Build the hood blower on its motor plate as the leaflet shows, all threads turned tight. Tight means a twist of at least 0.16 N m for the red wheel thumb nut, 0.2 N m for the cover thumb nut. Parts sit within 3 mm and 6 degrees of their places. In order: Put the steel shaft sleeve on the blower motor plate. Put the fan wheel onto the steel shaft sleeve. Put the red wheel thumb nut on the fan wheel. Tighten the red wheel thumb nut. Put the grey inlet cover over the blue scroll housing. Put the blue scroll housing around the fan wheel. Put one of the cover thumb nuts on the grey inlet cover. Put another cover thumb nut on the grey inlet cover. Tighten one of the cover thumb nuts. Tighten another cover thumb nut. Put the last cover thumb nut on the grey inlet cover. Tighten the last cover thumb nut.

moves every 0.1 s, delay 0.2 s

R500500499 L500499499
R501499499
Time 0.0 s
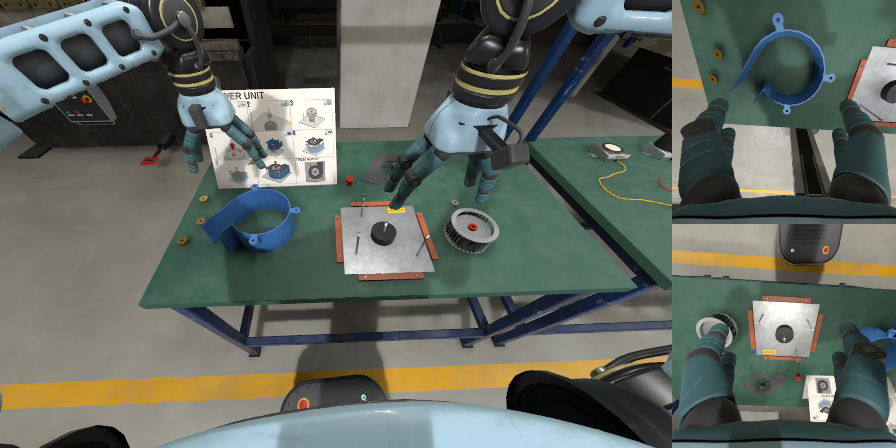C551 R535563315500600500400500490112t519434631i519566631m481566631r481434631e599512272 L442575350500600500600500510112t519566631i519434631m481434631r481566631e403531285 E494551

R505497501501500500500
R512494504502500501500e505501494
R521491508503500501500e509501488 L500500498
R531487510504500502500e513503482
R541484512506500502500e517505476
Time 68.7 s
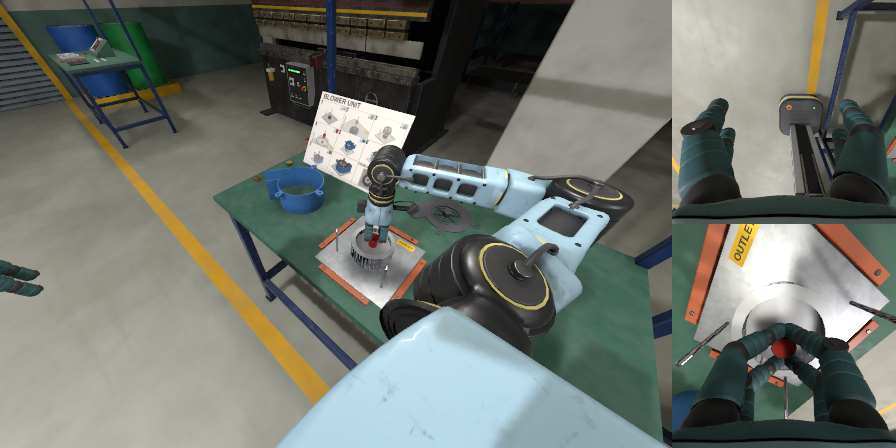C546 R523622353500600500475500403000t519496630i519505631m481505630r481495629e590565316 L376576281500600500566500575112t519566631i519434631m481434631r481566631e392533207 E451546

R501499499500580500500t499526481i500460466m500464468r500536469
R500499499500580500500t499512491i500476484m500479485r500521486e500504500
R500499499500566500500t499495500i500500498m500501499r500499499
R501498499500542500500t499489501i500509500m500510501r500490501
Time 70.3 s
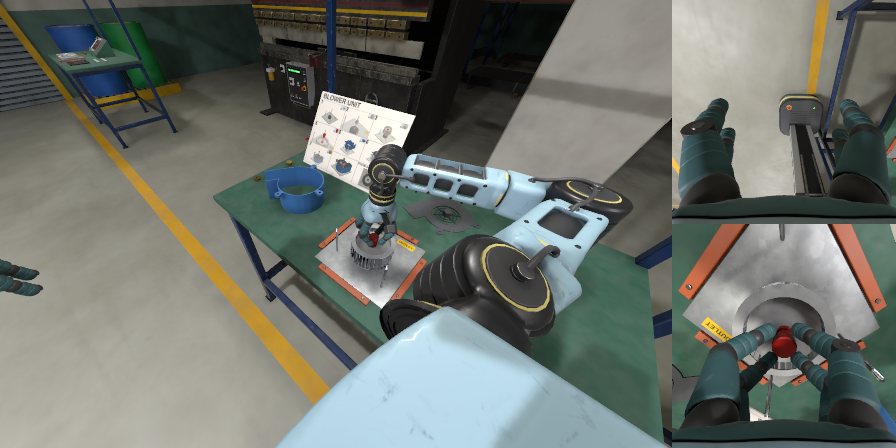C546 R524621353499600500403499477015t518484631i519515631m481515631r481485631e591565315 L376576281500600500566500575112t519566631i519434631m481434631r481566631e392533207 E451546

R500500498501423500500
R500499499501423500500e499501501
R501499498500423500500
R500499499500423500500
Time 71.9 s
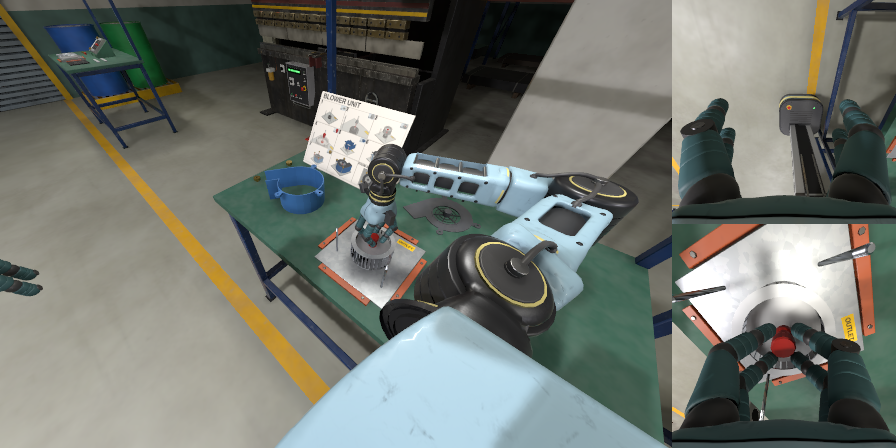C546 R524621353500600500586500551015t518484631i519515631m481515631r481485631e591563316 L376576281500600500566500575112t519566631i519434631m481434631r481566631e392533207 E451546

R500499498500423500500e501500500
R500499498500423500500t500504500i500495500m500496500r500505500
R500499499500423500500
R500499499500427500500t500504500i500495500m500496500r500505500e498500502
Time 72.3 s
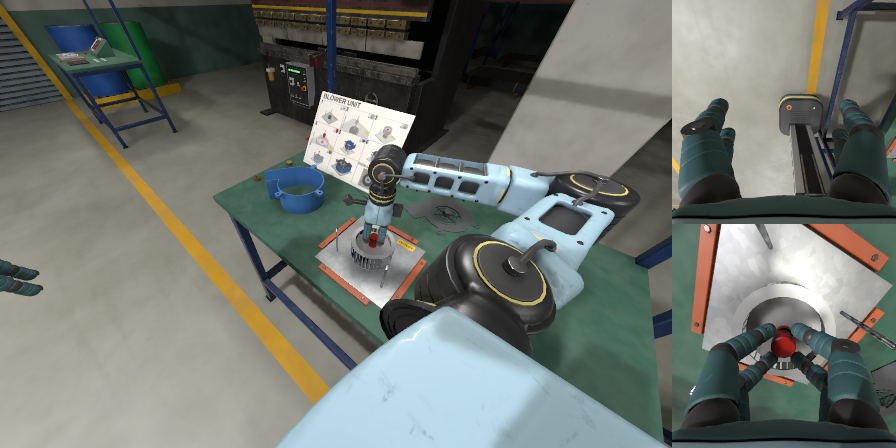C546 R523621353500600500517500599015t518484631i519515631m481515631r481485631e591563316 L376576281500600500566500575112t519566631i519434631m481434631r481566631e392533207 E451546

R500499499500447500500t500504500i500495500m500496500r500506500
R500499499500469500500t500504500i500495500m500496500r500506500
R501500499500487500500t500504500i500495500m500496500r500506500
Rt500505500i500500499m500496500r500501499
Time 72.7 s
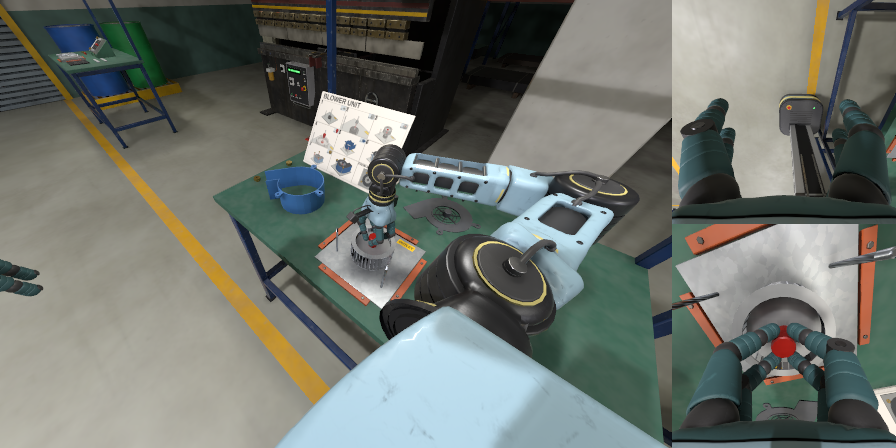C546 R523622353500600500441500581005t518489631i519510631m481511631r481490631e591563316 L376576281500600500566500575112t519566631i519434631m481434631r481566631e392533207 E451546

Rt500505500i500500499m500495500
Rt500506497i500489495m500491496r500512494
Rt500517490i500470483m500474484r500530482
R500499499500513500500t500526481i500458467m500462468r500542467
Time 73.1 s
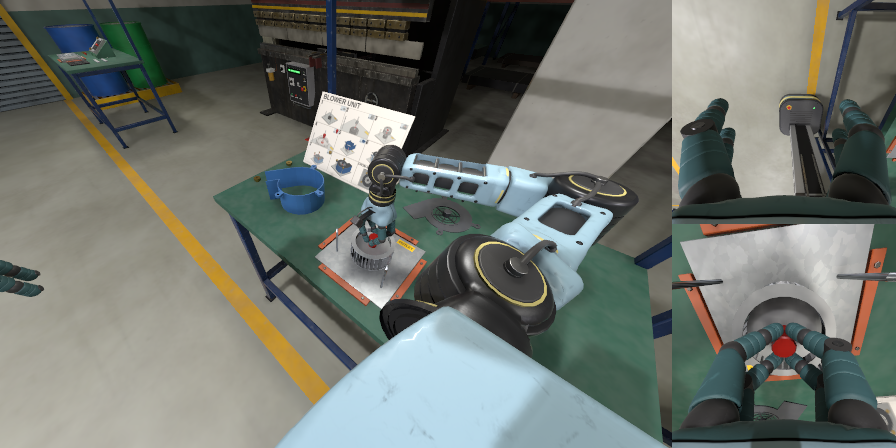C546 R524622353500600500432500574001t519493632i519510631m481508631r481491631e591563316 L376576281500600500566500575112t519566631i519434631m481434631r481566631e392533207 E451546

R500499499500535500500t499529479i500456461m500459463r500543461
R501498498500556500500t499527480e500501500
R501499498500569500500t499524483i500460466m500462467r500539466
R501499498501574500500i500460465m500461466r500539465
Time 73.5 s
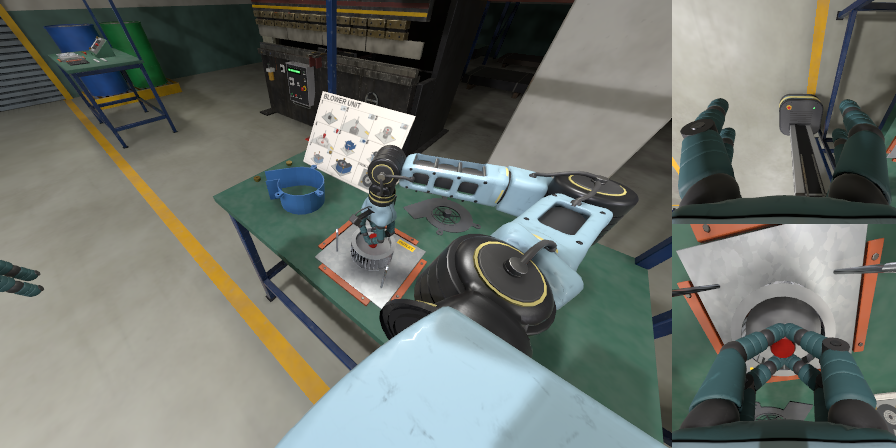C546 R523622353500600500449500586000t519496629i519505630m481506630r481497630e591563316 L376576281500600500566500575112t519566631i519434631m481434631r481566631e393533207 E451546

R501499498500576500500t500526481i500458462m500460463r500540462e500501500
R500498497500576500500
R500499497500576500500e498505501
R500499497500576500500
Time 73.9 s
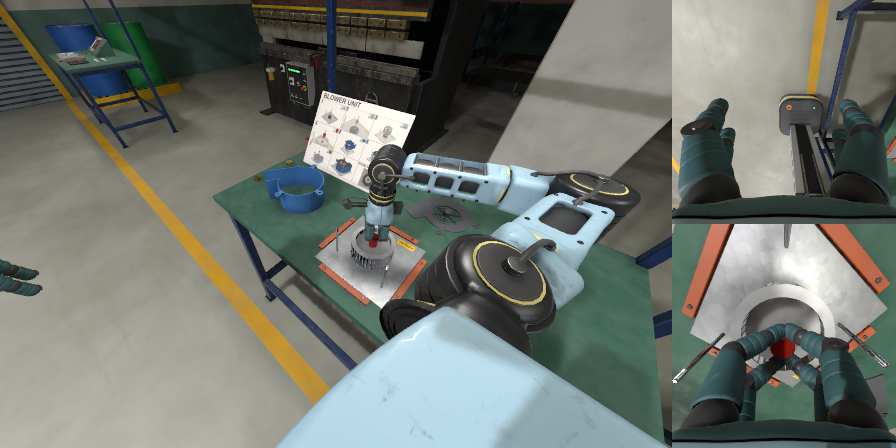C546 R524622353500600500517500599000t519496629i519505630m481506630r481497630e591562316 L376576281500600500566500575112t519566631i519434631m481434631r481566631e393533207 E451546

R500499498500577500500
R500498498500577500500e500502500
R499498498500577499500
R499499498500576499500
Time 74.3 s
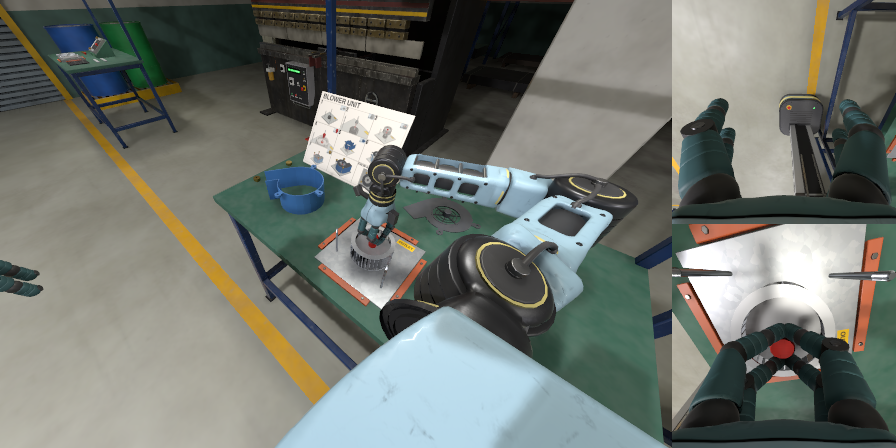C546 R524622353499600500585501552000t519496629i519505630m481506630r481497630e590564315 L376576281500600500566500575112t519566631i519434631m481434631r481566631e392533207 E451546

R499499498500576499500e499501502
R500499499501576500500t499525483i500461466m500462467r500538466
R500499499501576500500t499520487i500467475m500467475r500533475e498504501
R499499499501577500500t499523485i500463470m500463470r500535471
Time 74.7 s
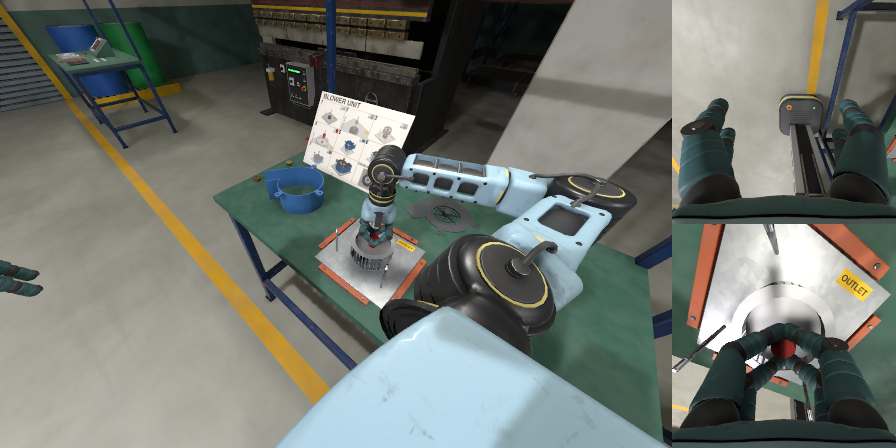C546 R523622353500600500596500470000t519495629i519504630m481506630r481497630e590564316 L376576281500600500566500575112t519566631i519434631m481434631r481566631e392533207 E451546

R499499500500577500500t499526482i500461465m500460465r500538466
R500499499500577500500t499528480i500460463m500458462r500538463e499503501
R500499499500577500500
R500499499500577500500r500537464
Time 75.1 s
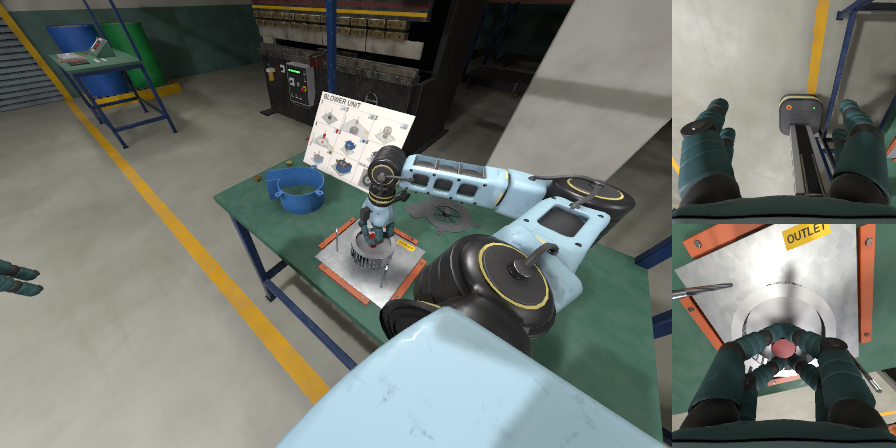C546 R523622353500600500541500409000t519494629i519503630m481508631r481499629e591564316 L376576281500600500566500575112t519566631i519434631m481434631r481566631e392533207 E451546

R501499498500576500500e500502500
R500499498500576500500t500529480
R500499498500576500500e498505501
R500499498500577500500t500526483i500465468m500460467r500533469
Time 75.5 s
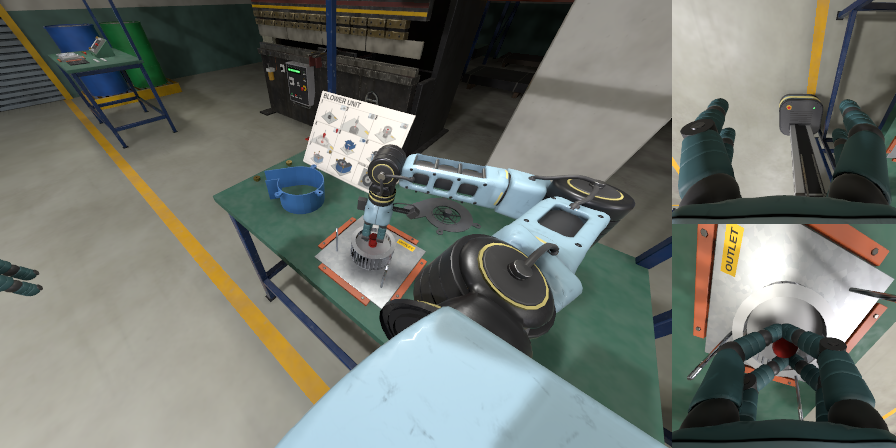C546 R523622353500600500458500409000t519494629i519503630m481509631r481500629e590565315 L376576281500600500566500575112t519566631i519434631m481434631r481566631e392533207 E451546

R500499498500577500500t500511493i500482486m500477485r500516487
R500499499500564500500t500493500i500507499m500501498r500490500
R500499499500541500500t499487501i500517501m500511500r500481502
Rt499488502
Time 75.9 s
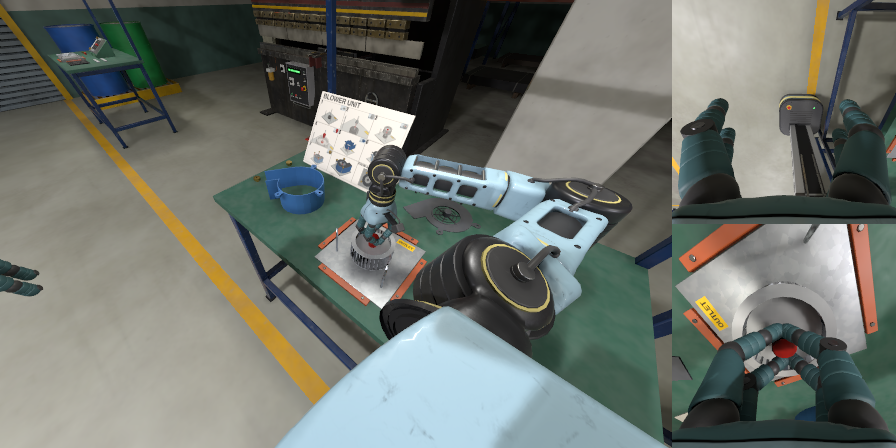C546 R523622353500600500404500471000t519493629i519503630m481509631r481500629e590566315 L376576281500600500566500575112t519566631i519434631m481434631r481566631e392533207 E451546

Ri500516503m500511501r500485502
Rm500505501r500492501
Ri500503501r500497501
R501497498
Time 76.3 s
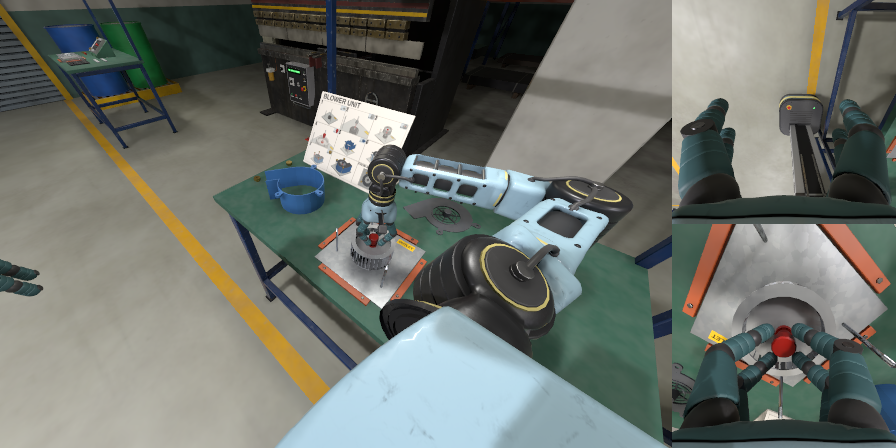C546 R523622353500600500400500507022t518481631i519519631m481519631r481481631e590565316 L376576281500600500566500575112t519566631i519434631m481434631r481566631e392533207 E451546

R501487498e498504501
R500475498
R500464499
R502458500500498500500t500494501i500505500m500506500r500495500
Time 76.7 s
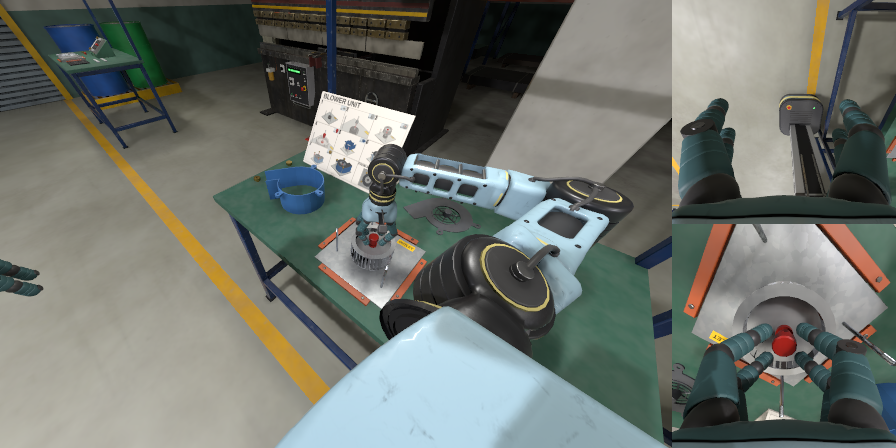C546 R524620353500600500400500507024t518481631i519520631m481520631r481480632e590566315 L376576281500600500566500575112t519566631i519434631m481434631r481566631e392533207 E451546

R511458504500494500500t500491501i500508500m500508500r500492500
R523462511500489500500t500492500
R542474521500484500500e509493486
R557487529500481500500e514485478
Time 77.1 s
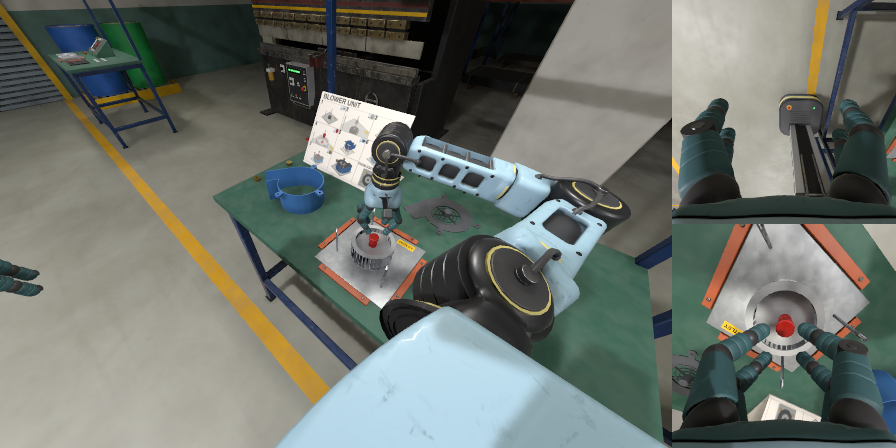C546 R525607354499600500400499503035t518475632i519525631m481525631r481475632e591566315 L376576281500600500566500575112t519566631i519434631m481434631r481566631e393533207 E451546

R568500534500479499500
R573509537500478499500
R575516538501477499500
R575519538501477499500e504497492
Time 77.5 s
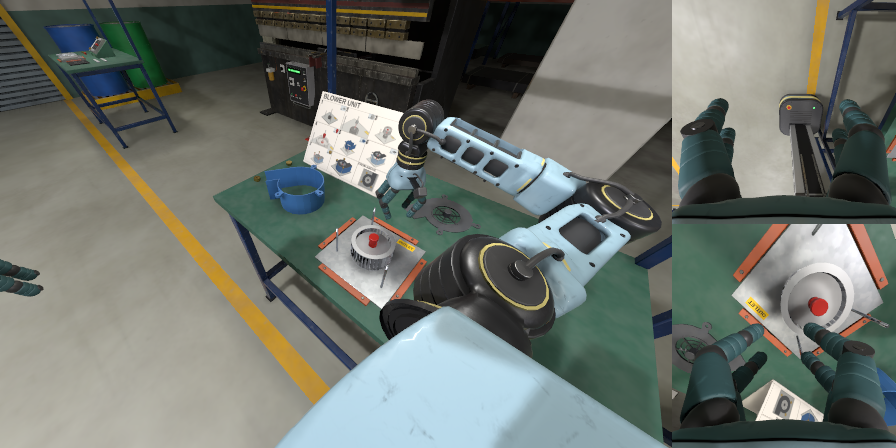C546 R540603362499600499401499486040t518472631i519528631m481528631r481472632e594563310 L376576281500600500566500575112t519566631i519434631m481434631r481566631e392533207 E451546

R575521537501477499500e501499498
R575522537501477499500e498500504
R574525537502477499500e495501510
R572528536502477499500e491501519
